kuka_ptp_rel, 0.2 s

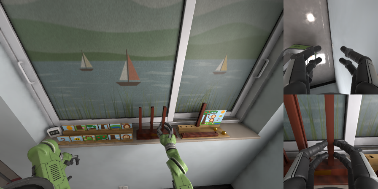R joints -23 -34 73 65 -11 -16 109, 637 22 996, 94 33 1, 33 -94 0, 12, tips 18 -14 146, 18 14 146, -18 14 146, -18 -14 145. L joints 62 -39 96 54 140 132 -96, 289 519 839, 17 3 -98, 96 20 17, 50, tips 18 33 146, 18 -33 147, -18 -33 147, -18 33 147. Torso joints 618. Base. Camera 119 27 1495, 86 25 -45, 28 -96 0

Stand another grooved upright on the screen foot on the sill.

R: PTP_REL {A1 0.00, A2 -0.68, A3 0.10, A4 0.56, A5 -0.01, A6 0.03, A7 0.00}
R: GRIP(0.5)
R: SET_thumb({thumb_x 0.0, thumb_y -16.5, thumb_z 7.9})
R: SET_index({index_x 0.0, index_y 23.3, index_z 11.8})
R: SET_middle({middle_x 0.0, middle_y 23.1, middle_z 11.8})
R: SET_ring({ring_x 0.0, ring_y -22.1, ring_z 11.2})
L: GRIP(50.1)
